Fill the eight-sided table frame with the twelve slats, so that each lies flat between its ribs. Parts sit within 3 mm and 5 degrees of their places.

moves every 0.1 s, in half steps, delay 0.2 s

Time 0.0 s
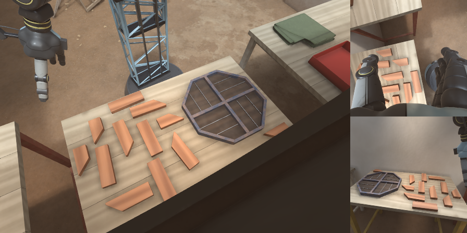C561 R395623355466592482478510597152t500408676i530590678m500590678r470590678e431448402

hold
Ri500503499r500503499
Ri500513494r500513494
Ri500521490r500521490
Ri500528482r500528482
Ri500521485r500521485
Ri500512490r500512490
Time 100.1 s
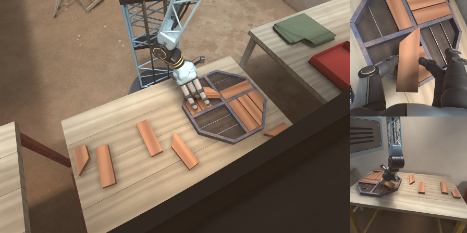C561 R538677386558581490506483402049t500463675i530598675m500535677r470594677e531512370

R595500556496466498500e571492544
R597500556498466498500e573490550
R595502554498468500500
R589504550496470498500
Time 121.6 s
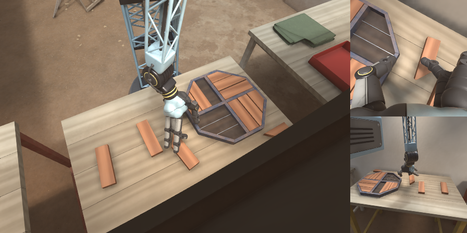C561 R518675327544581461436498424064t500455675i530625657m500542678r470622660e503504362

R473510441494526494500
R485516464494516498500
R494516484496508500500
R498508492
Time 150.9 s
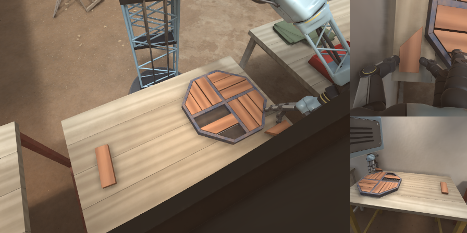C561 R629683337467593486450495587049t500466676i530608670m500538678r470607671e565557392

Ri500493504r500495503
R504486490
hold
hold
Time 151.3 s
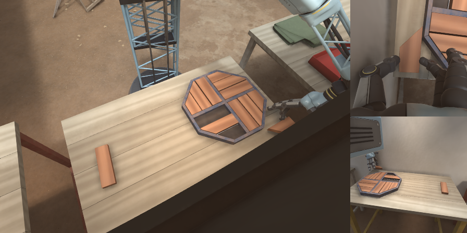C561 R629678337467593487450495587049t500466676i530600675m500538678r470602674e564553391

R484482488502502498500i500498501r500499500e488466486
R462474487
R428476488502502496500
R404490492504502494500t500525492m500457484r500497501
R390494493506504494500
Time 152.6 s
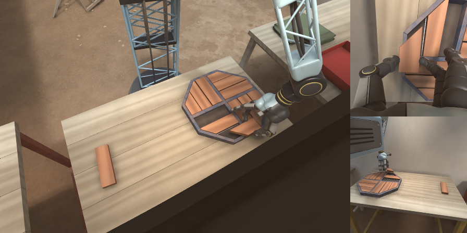C561 R581675333477597492453495588049t500465675i530595676m500537678r470594676e529518368

R490510500
R496502500
R498500500
R498500500
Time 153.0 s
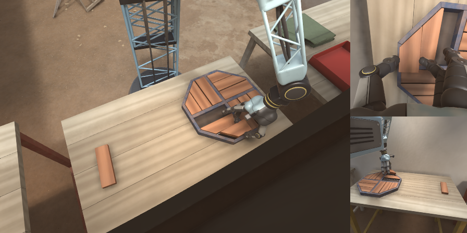C561 R577678333477597494453495588049t500465675i530595677m500537678r470594676e527519367

hold
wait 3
R496502502
R490504504
R492504504
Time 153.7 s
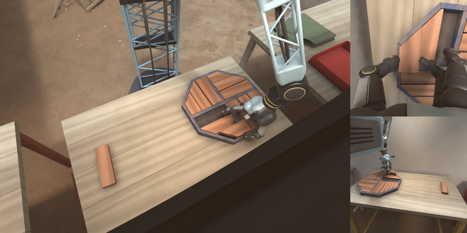C561 R576678333477597494453495588049t500465675i530595677m500537678r470594676e527519367

hold
R500500500
hold
hold
hold
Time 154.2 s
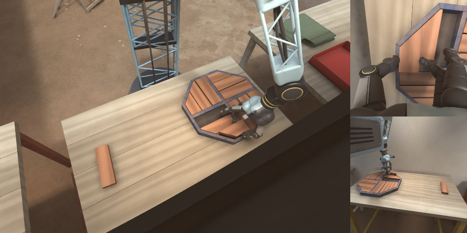C561 R575679333477597494453495588049t500465675i530595677m500537678r470594676e526519367

R500504502
R500510502500498500500
R498514502
R498514500
R498514498
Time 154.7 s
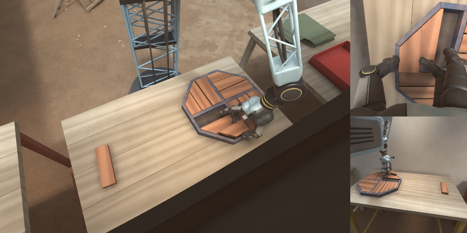C561 R575680334477597494453494588049t500465675i530595677m500537678r470594676e527520366

R498514498
R498512500
R498508500
hold
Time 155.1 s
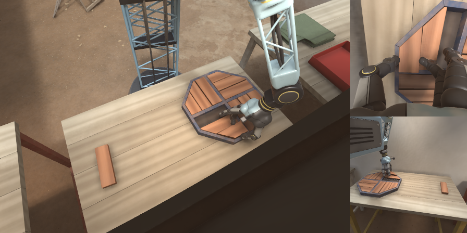C561 R575683333477597494453494588049t500465675i530595677m500537678r470594676e527523366

R500502498
hold
R500500500
hold
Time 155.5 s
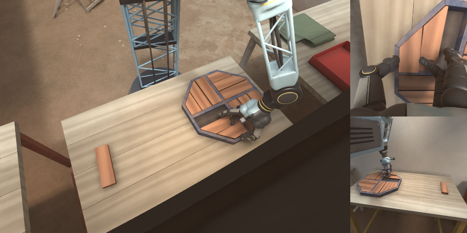C561 R575684333477597494453495588049t500465675i530595677m500537678r470594676e527523366

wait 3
Rt500513497m500477494
Rt500499500m500499500
Rm500501500
Rt500499500
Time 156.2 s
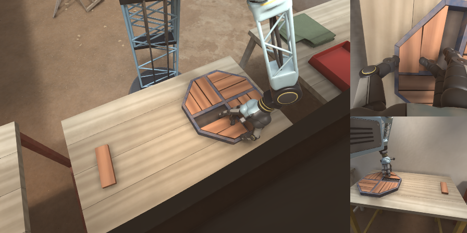C561 R575684333477597494453495588050t500464676i530595677m500538678r470594676e527523366

Rt500499500
Rt500498500i500502499m500499500r500502499
Rt500494500i500504498m500504500r500504498
Rt500493500m500503500
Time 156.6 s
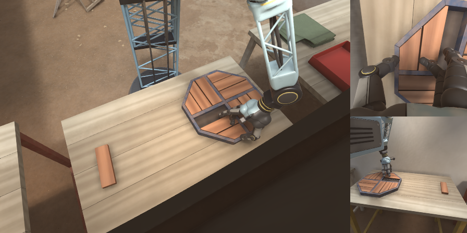C561 R575684333477597494453495588052t500464676i530595677m500539678r470594676e527523366

Rt500493500i500506497m500502500r500506497
Rt500496500i500515491r500516492
R496490500t500499500i500516490r500517491
R490470498500498500500i500516489r500519487
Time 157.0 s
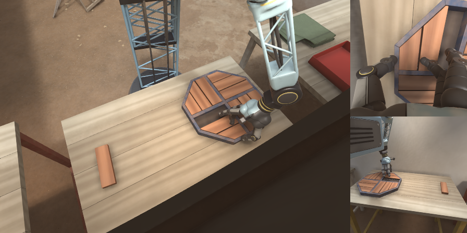C561 R575684333477597494453495588061t500457676i530602673m500542678r470602672e527523366

R466458493498490500500i500514490r500513490
R432466490498482500500i500510492r500510492
R406480484500474502500t500498500i500508494m500501500
R394492480500470502500
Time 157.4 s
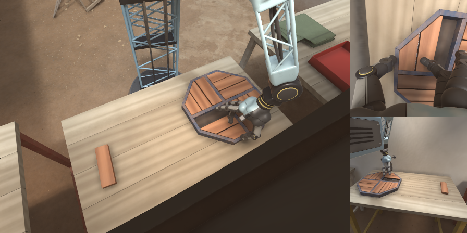C561 R568678332478597491447496585061t500457676i530620660m500542678r470621660e522515366

R394498480498470502500r500501499e452462493
R392498482498470502500m500501500e456462497
R394498482498470502500
R392498480498470502500
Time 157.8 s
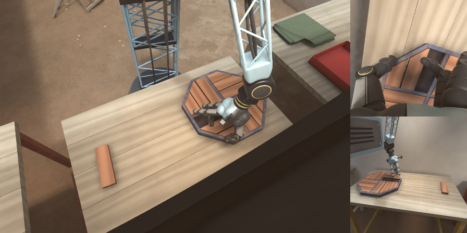C561 R546677328479597485430496571063t500455675i530625657m500542678r470624657e512507364

R392498480498472502500
R392498480498472502500
R392498482498470502500
R392498482498470502500
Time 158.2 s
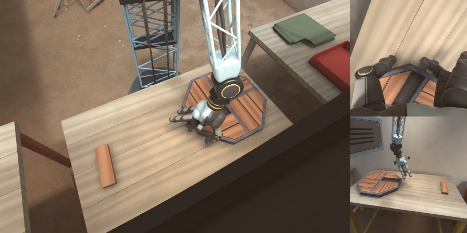C561 R524676324482596480416496554064t500455675i530625657m500543678r470624657e502501363

R394498480498470500500
R392500480498470500500
R390500480496470500500
R390498482496470500500
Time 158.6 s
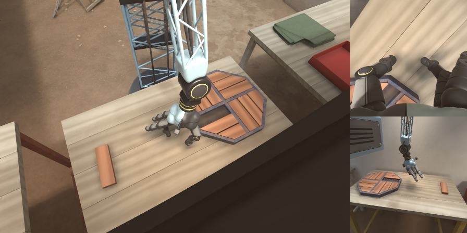C561 R502676320487596475406496535064t500455675i530625657m500543678r470624657e490498363

R392498482498470500500
R392498480498470500500
R394498480496470500500
R392498480496472500500
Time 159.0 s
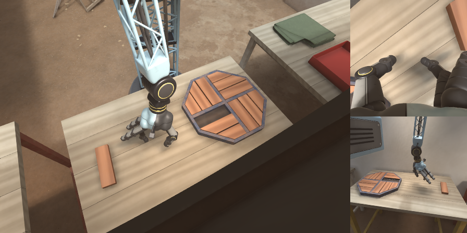C561 R479676316493595471401496513064t500455675i530625657m500543678r470624657e468498362

R390498480498472498500
R392500480498470498500
R392500480498470498500
R392498480496470498500
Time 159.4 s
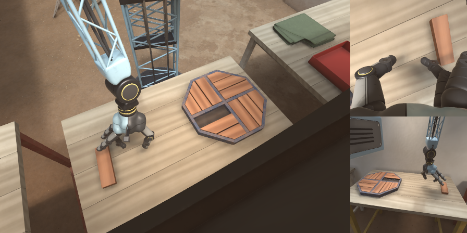C561 R457676311500595468400497492064t500455675i530625657m500543678r470624657e443499366

R394498480496470498500
R396502482498472498500
R416508484498476498500
R444516489498484500500
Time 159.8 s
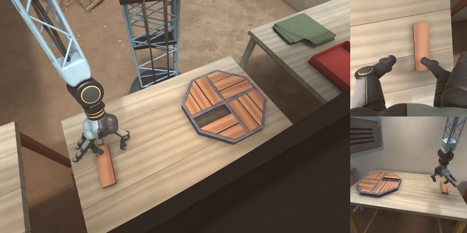C561 R435676307507594467404497471064t500455675i530625657m500543678r470624657e422503373

R472516495
R490510498500498500500
R496504498
R496502500
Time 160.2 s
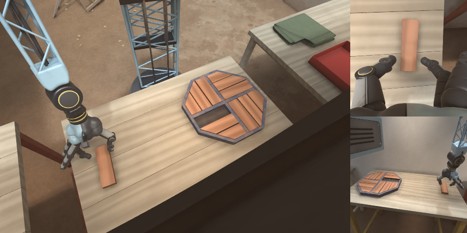C561 R427678306510594468407497464064t500455675i530625657m500543678r470624657e415507376

hold
hold
hold
hold
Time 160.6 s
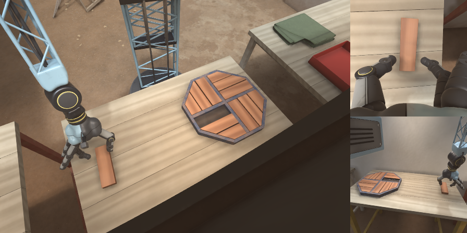C561 R427679306510594467407498464064t500455675i530625657m500543678r470624657e414508376

R500520498
R502540498500498500500
R502550498
R500544498
R500538500
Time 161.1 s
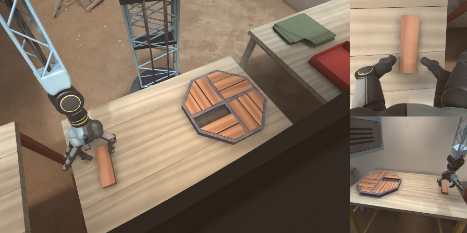C561 R427685305511594468407498463064t500455675i530625657m500543678r470624657e414514374

R500530502
R500518500
hold
hold
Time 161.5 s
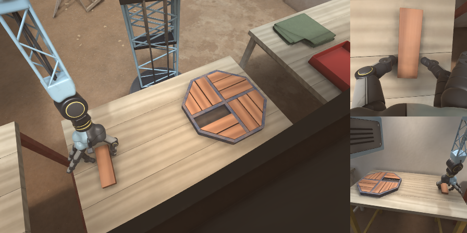C561 R427692305511594468407498463064t500455675i530625657m500543678r470624657e413520374

Rt500501500m500498500
Rt500505500m500495500
Rt500508500m500491500
Rt500511500m500489500
Rt500503500m500495499
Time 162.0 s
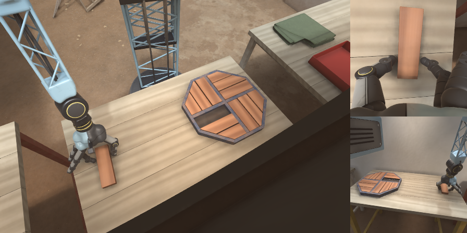C561 R427692305510594468407498463060t500457676i530625657m500540678r470624657e413520374

Rt500510498i500497502m500484496r500496504
Rt500519495i500494505m500469489r500493506
Rt500525492i500492507m500461485r500493506
R500496500i500492506r500492506
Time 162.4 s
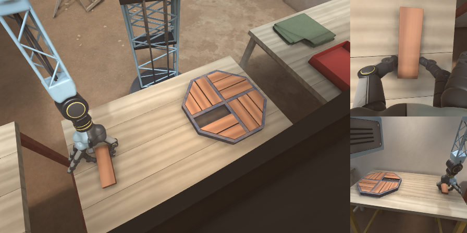C561 R427692305510594468407498463051t500461676i530623659m500536678r470623658e413520374

R500484500t500527492i500492506m500461485r500492506
R500468500i500492506r500492506
R500452502i500492505r500492505
R502446502i500492505r500492505
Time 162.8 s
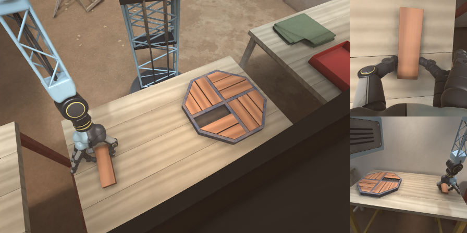C561 R427690305510594468407497463049t500462675i530613666m500535677r470614666e413517374

R500448500i500494504r500492505
R500460500i500493504r500492505
R500476500
Ri500497502r500496502
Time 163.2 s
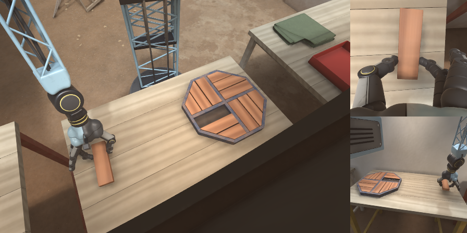C561 R427680306510594468407497463049t500462675i530605671m500535677r470604672e415508376

Ri500497501
hold
R502498502i500499500r500499500
R516492508500494500500i500497501r500498501
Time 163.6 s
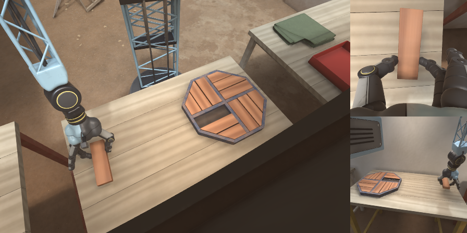C561 R427678305510594468407498463049t500462675i530599675m500535677r470599675e415507376

R534486513500484500500
R561486523500474500500i500496502r500497501
R579492532500466500500
R589498536502462500500
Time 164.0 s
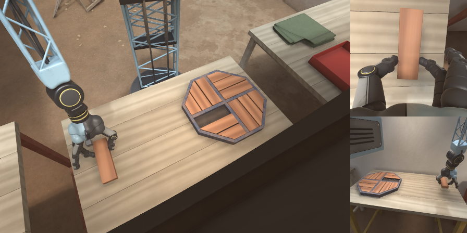C561 R434676308514594469411497454049t500462675i530597676m500535677r470597676e416504376

R591500536502460500500
R593498536502460500500
R593498536502460502500
R593498536502460502500
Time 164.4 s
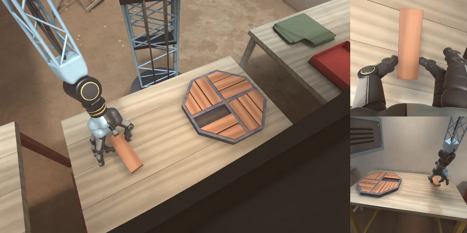C561 R453676316521594475428497431049t500462675i530595676m500535677r470595676e420503374

R595500536502460500500
R593498536502460500500
R591498536502460500500
R593498534500460502500
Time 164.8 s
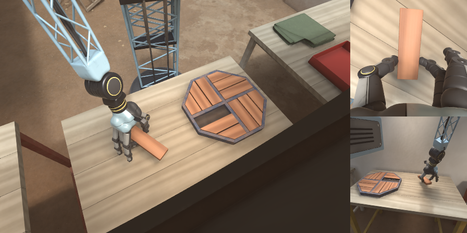C561 R472676323526595482451497413049t500462675i530595677m500535677r470595676e430501370

R593498534500460502500
R593496534502460502500
R593498536502460500500
R593498536500460500500
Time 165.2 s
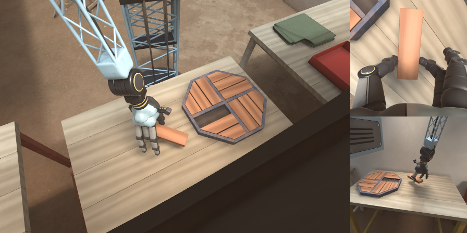C561 R491675331528595491478497403049t500462675i530595677m500535677r470595676e443500366

R593498536500462502500
R593498534500462502500
R595498536500460502500
R593498536500460502500
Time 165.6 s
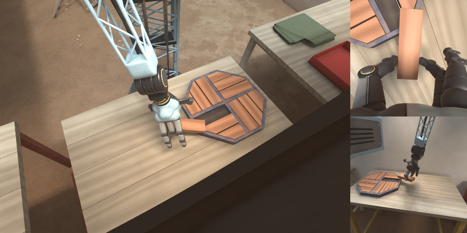C561 R510675338528596499506497400049t500462675i530595677m500535677r470595676e458499363

R593498536500460502500
R593500536500462502500
R587502532500464500500
R563510523500474500500
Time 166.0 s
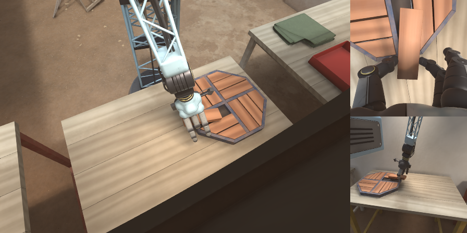C561 R529675346526596507534497406049t500462675i530595677m500535677r470595676e476499361

R538516515500482500500
R518514508
R508506504
R502502502500500500500
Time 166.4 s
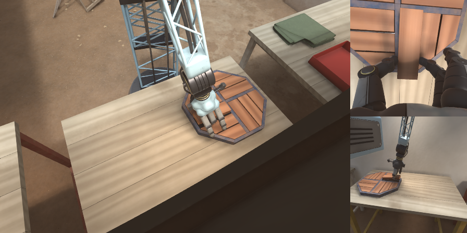C561 R539678350524596510547497412049t500462675i530595677m500535677r470595676e485502361

hold
R500500500500498500500
R500500500
hold
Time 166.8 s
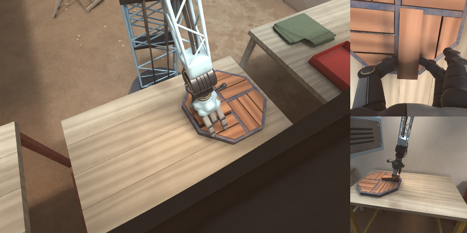C561 R540678350524597510548497412049t500462675i530595677m500535677r470595676e486502361

hold
hold
R504498500
R506498500
R506500500
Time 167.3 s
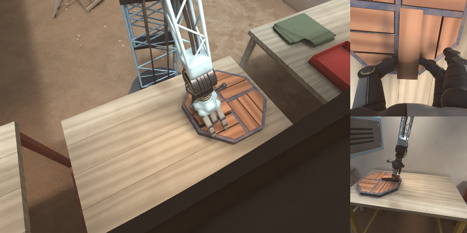C561 R540678350524596510548497412049t500462675i530595677m500535677r470595676e486503361

R502502502
R500504502
R500504500
R500508500
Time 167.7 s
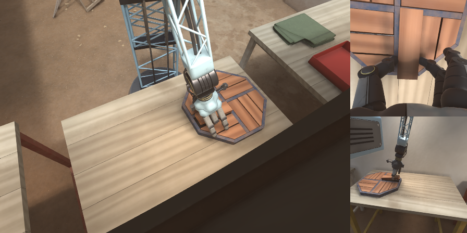C561 R541679350524597510548497412049t500462675i530595677m500535677r470595676e487503360

R500512500
R498514502
R500512502
R500510502
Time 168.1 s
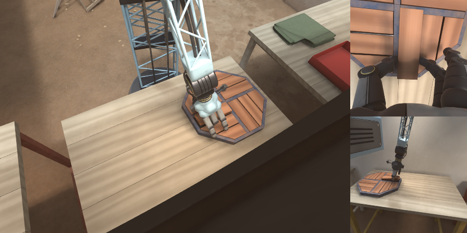C561 R541681350524596510548497412049t500462675i530595677m500535677r470595676e487505360

R502508502
R500506500
hold
hold
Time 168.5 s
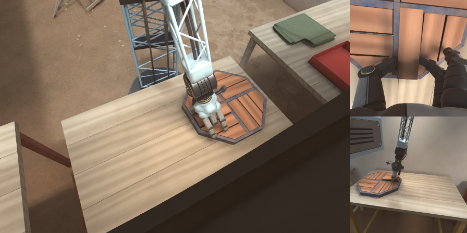C561 R541683350524596510548497412049t500462675i530595677m500535677r470595676e488507359

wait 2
R500500502
Rt500520495m500470491
Rt500507499m500489498
Rt500499500m500500501
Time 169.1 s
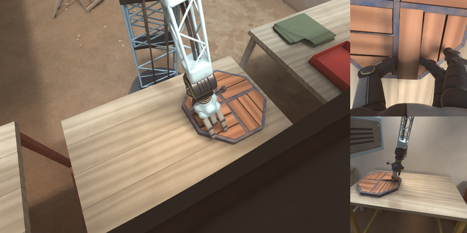C561 R541683351524597510548497412049t500462675i530595677m500535677r470595676e488507359

Rm500501500
Rt500499500
Rm500500499
R500500500t500497500i500507497m500503500r500507497
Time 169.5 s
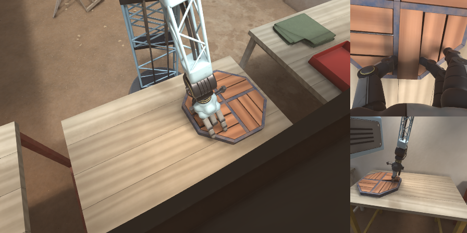C561 R541683351524596510548497412054t500460676i530595677m500537678r470595676e488507359

Ri500517491m500504500r500517491
Rt500497500i500521487m500504500r500522486
Ri500518487r500520487
R500496500i500514489r500514489
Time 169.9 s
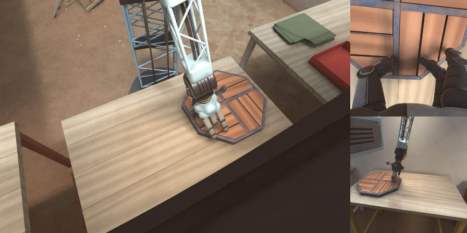C561 R541683351524596510548497412057t500459676i530605672m500539678r470605671e488507359

R500480500t500499500i500510492r500509493
R500456500t500498500m500502500
R500430502t500494500i500503497m500505500
R504412504502500498500t500491500m500508500r500501499
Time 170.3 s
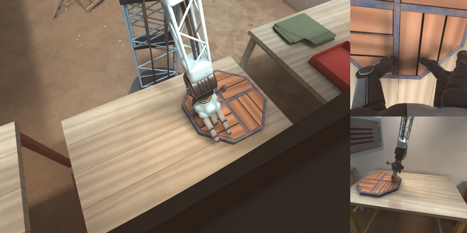C561 R541681351524596510548497412060t500458676i530623659m500541678r470623658e487503360

R512404510504500496500t500489500m500511500
R522404518506500494500t500488500m500512500
R533410527508500490500t500487500m500512500
R543416537510500486500t500487500m500512500
